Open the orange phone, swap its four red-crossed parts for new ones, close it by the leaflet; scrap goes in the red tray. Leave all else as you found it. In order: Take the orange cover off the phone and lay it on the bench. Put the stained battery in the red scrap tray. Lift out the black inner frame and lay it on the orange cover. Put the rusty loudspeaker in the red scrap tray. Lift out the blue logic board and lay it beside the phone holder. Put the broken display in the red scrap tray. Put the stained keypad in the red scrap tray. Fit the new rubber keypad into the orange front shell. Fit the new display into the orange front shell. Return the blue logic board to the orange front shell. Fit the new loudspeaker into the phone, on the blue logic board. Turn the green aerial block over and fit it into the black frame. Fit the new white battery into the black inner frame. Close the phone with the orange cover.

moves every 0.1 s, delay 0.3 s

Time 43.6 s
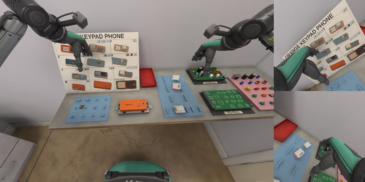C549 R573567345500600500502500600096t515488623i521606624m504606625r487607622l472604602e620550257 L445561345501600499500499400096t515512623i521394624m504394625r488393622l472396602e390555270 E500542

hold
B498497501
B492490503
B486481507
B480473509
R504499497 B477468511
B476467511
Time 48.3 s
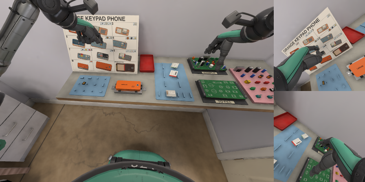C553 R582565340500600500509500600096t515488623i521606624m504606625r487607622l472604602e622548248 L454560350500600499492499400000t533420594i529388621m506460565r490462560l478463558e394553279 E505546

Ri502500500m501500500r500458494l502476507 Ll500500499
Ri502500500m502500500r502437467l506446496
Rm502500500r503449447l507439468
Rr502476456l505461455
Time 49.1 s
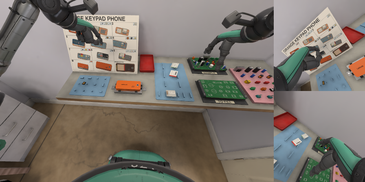C553 R582565340500600500509500600096t515488623i523606624m506606625r490539572l479538570e622548248 L454560350501600499492499400000t533422594i529390622m506460564r490462559l478463555e394554279 E505546

R481503498t500511501i500486501m500488500 L499504498501506499500
R467505497t500511501i500488500m500488500 L498509497502511498500
R456508496t500512500i500497500m500488500l500500499 L498512496503515497500
R450509496t500506500i500496500m500495500 L498513495503517496500
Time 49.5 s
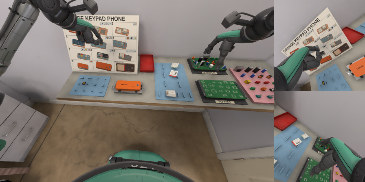C553 R580566340500600500510500600095t515491624i524599626m506603625r490540567l479539561e621549250 L454560350501600500490500401000t533422594i529390622m506460564r490462559l478463555e393554278 E505546

R447509496t500505500i500497500m500496500 L498513495503518495500
R446510495500499500500t500511501i500493500m500495500r500500499l500500499 L499513495504518495500
R446510495t500501500i500499500m500498500r500501500l501500500 L499514495504518496500
R446510495r500501500e469513529 L498514495504518496500
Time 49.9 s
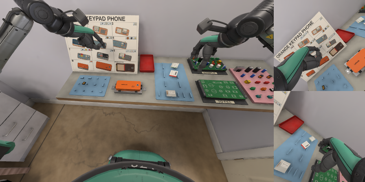C553 R561569338500600500510500600072t515504624i524590626m506590625r490540566l479539560e614554260 L453565348506600503468505406000t533422594i529390622m506460564r490462559l478463555e387555269 E505546

R446509495r500500501e469506528 L498514496503518495500
R446510495e471496528 L498514496503518495500
R446510495e473487528 L498513495504518496500
R447510495e472481528 L498514495504518496500
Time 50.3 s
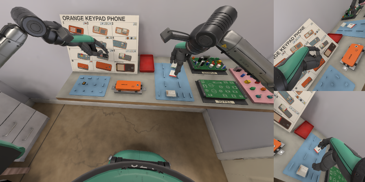C553 R535574336500600500509500600067t515506624i524588626m506588625r490540566l479539559e601558273 L453572346515599506441514420000t533422594i529390622m506460564r490462559l478463555e383556261 E505546

R447509496e469479526 L498513496504518496500
R448512496e464486522 L499514496503518496500
R449516496e462490519 L499515495503518496500
R455522497e465497514 L499515495504518496500
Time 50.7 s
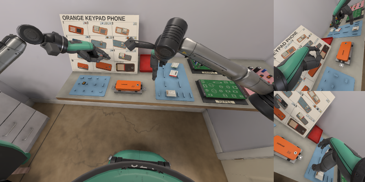C553 R514578334500600500509500600068t515505624i524588626m506588625r490540567l479539560e588551285 L452577344522597507425521437000t533422594i529390622m506460564r490462559l478463555e382558258 E505546

R463527499e470507508 L499514496504518496500
R474526500500499501500e479506504 L499513497503519496500
R485520500e489498503 L500513497503519496500
R493512501e495495502 L500513497504518496500
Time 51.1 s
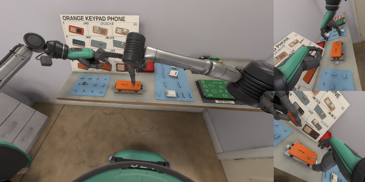C553 R493586333501600500509500600068t515505624i524588626m506588625r490540567l479539560e573550291 L452583342530595505413529460000t533422594i529390622m506460564r490462559l478463555e385564258 E505546

R497505500 L501515497504518496500
R499501499 L503521497503516496500
L505531497502513497500
L506532497502510498500
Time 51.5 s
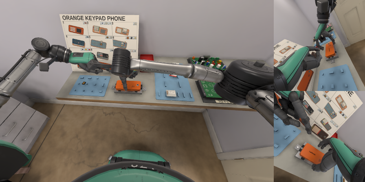C553 R487594334500600500508500600068t515505624i524588626m506588625r490540567l479539560e569549292 L452589341537593501408537487000t533422594i529390622m506460564r490462559l478463555e391569263 E505546

L506523499501506499500
L504513500501503500500
L502506500
R500500500 L500502499500501500500
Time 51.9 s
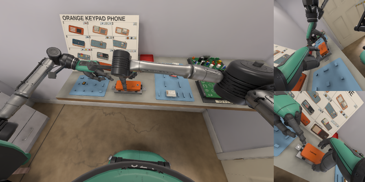C553 R487594333500600500508500600068t515505624i524588626m506588625r490540567l479539560e569549292 L455601339541591497409541505000t533422594i529390622m506460564r490462559l478463555e396574265 E505546

hold
L500500500
hold
hold
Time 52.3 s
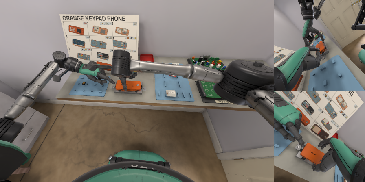C553 R487594334500600500508500600068t515505624i524588626m506588625r490540567l479539560e569549292 L455604339541591497409541508000t533422594i529390622m506460564r490462559l478463555e397574266 E505546

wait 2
L498504502
L497508504500500501500
L499509503
L500508501
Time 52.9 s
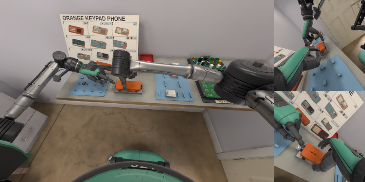C553 R487594334500600500508500600068t515505624i524588626m506588625r490540567l479539560e569549292 L455605340541591497409541507000t533422594i529390622m506460564r490462559l478463555e397574266 E505546

L501505500
hold
hold
hold
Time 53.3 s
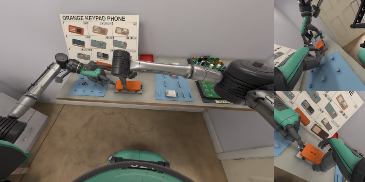C553 R487594333500600500508500600068t515505624i524588626m506588625r490540567l479539560e569549292 L455608341540591497409540508000t533422594i529390622m506460564r490462559l478463555e398575267 E505546

L501499500
L503499500
L505500499
L506500499
L505500499
L499500500i500498499
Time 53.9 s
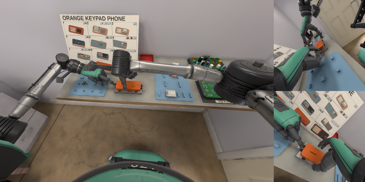C553 R487594333500600500508500600068t515505624i524588626m506588625r490540567l479539560e569549292 L456608341540591497409540508000t533422594i529390622m506460564r490462559l478463555e399575267 E505546

Li500498499
hold
hold
hold
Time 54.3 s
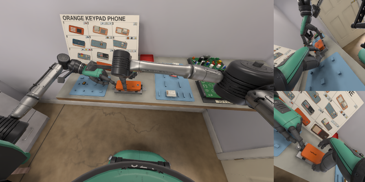C553 R487594334500600500508500600068t515505624i524588626m506588625r490540567l479539560e570549292 L456608340541591497409541508000t533422594i529390622m506460564r490462559l478463555e399576267 E505546

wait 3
L498500500
hold
L499501500
L500502500
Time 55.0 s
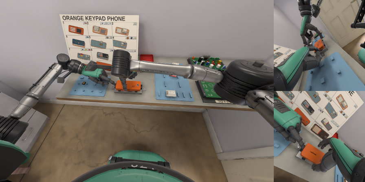C553 R487594333500600500508500600068t515505624i524588626m506588625r490540567l479539560e569549292 L456608340540591497409540508000t533422594i529390621m506460564r490462559l478463555e399575267 E505546

L501503500
hold
L500502499
L500503499
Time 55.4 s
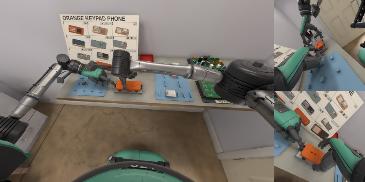C553 R487594334500600500508500600068t515505624i524588626m506588625r490540567l479539560e569549292 L456609341540591497409540508000t533422594i529390621m506460564r490462559l478463555e399576267 E505546

L500500500
hold
Li500502501
hold
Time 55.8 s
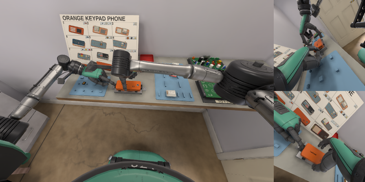C553 R487594334500600500508500600068t515505624i524588626m506588625r490540567l479539560e570549292 L456610340541591497409541507000t533422594i529389621m506460564r490462559l478463555e399576267 E505546

hold
Li499502500
hold
L502500500
L505501500
L507502499i499502501
L507502499
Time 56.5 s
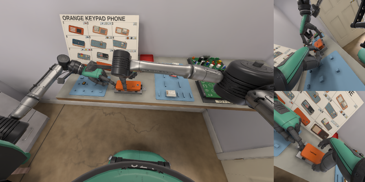C553 R487594334500600500508500600068t515505624i524588626m506588625r490540567l479539560e569549292 L456609341540591497409541508000t533422594i529390621m506460564r490462559l478463555e399576267 E505546

L506503499i499499500
L506504500
L506505500i500496499
L506505500
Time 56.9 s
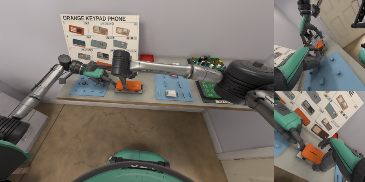C553 R487594334500600500508500600068t515505624i524588626m506588625r490540567l479539560e570549292 L458609340542591497409542508000t533422594i528394622m506460564r490462559l478463555e400576267 E505546

L507505499500499502500i500494499
hold
L507506499i499492498
L508506500i499493498
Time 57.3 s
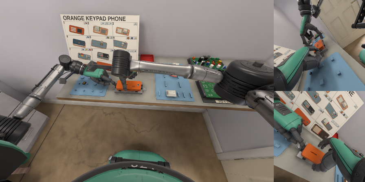C553 R487594334500600500508500600068t515505624i524588626m506588625r490540567l479539560e570549292 L458609341543590497410543507000t533422594i529396623m506460564r490462559l478463555e400577267 E505546

Li499490496
Li499489496
Li499488496
Li499489496
Li499488496
hold
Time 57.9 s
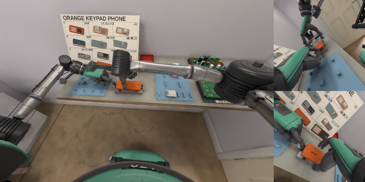C553 R487594334500600500508500600068t515505624i524588626m506588625r490540567l479539560e570549293 L458609341543590497410543507000t533422594i529396623m506460564r490462559l478463555e401577267 E505546

R502503503 Li498487495
R503508505500499500500 Li498486495
R503510505
R503509503 Li498485494
R502508502 Li499483492
R502507501
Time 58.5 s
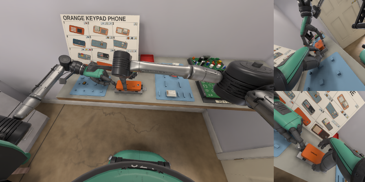C553 R487596335500600500507500600068t515505624i524588626m506588625r490540567l479539560e570550292 L458609341543590497410543508000t533422594i529395623m506460564r490462559l478463555e401577267 E505546

R502504500 Li498484493
R502502500 Li498483493
Li498482492
Li499481492
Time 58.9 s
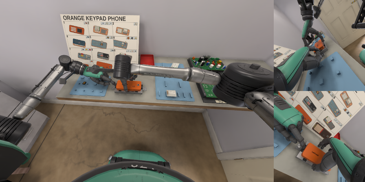C553 R487599335500600500507500600068t515505624i524588626m506588625r490540567l479539560e570551292 L458609341543590497410543508000t533422594i529394622m506460564r490462559l478463555e401577267 E505546

L509504500i499482492
Li499481491
R503500501 Li499480491
R505499501
L509503499
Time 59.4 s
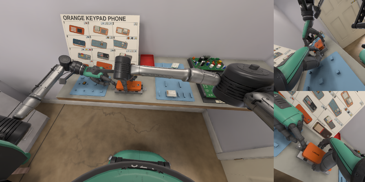C553 R487600335500600500507500600068t515505624i524588626m506588625r490540567l479539560e570551292 L458609341543590497410543508000t533422594i528393622m506460564r490462559l478463555e401577267 E505546

Li499480489
L510503500
L510503500
L510503500i499481489
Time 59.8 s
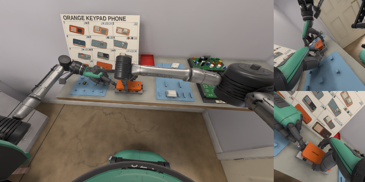C553 R488600335500600500507500600068t515505624i524588626m506588625r490540567l479539560e571551292 L458609340543590497410543508000t533422594i528392623m506460564r490462559l478463555e401577267 E505546

Rt500503500i500499500m500498500 L510502499i499481488
Rt500509500i500493500m500492500
Rt500513500i500489500m500488500 L510502500i500482488
Rt500512500i500489500m500488500 L509502500i500482488
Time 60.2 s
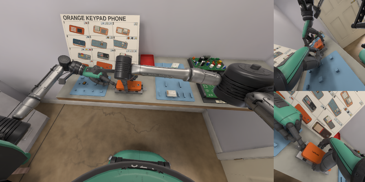C553 R488600335500600500507500600067t515505624i524588626m506588625r490540567l479539560e571551292 L457610340543590497410543508000t533422594i528390622m506460564r490462559l478463555e400577267 E505546

Rt500502500i500500499m500499500r500500499 Li500483488
Rt501517498i499494499m500493498r500500498l500500499 Li500484489
Rt502534493i498486498m500486496r500500497l500500497 Li500486489
Rt503543488i498480497m500480494r500500497 Li500484490
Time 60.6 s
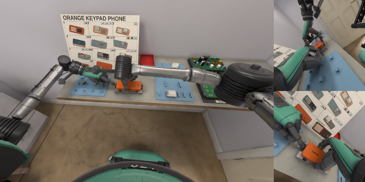C553 R488600335500600500507500600054t515511625i524580626m506580626r490540566l479539560e571551292 L457610341542590497410543508000t533422594i528389622m506460564r490462559l478463555e400577267 E505546

Rr500500497l501500497 L508500499i500486493
Rt503544486i499478496m499477493r500500497 L509500500
Rr500500497l501501498 L509501500i500486495
Rr500500497l500500498
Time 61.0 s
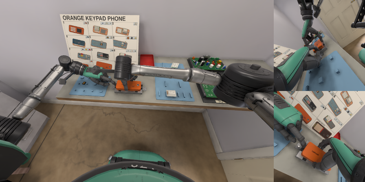C553 R488600335500600500507500600052t516513625i523580625m507579625r490540562l479539556e571551292 L457610340542591497409542507000t533422594i528390618m506460564r490462559l478463555e400577267 E505546

Rm499478493l500500498 Li500485495
Rr500501497l500500498 L509502499
hold
Li500484494
Rr500501499l500501499 Li501481493
hold
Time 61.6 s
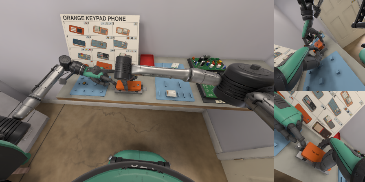C553 R488600335500600500507500600051t515513625i524579625m506579625r490540558l479540553e571551292 L458610340542591497410542507000t533422594i528392620m506460564r490462559l478463555e400577267 E505546

Li500483493
Rr499501499l500501499 Li500484493
Li500483492
R502498501 L509503500i500483493
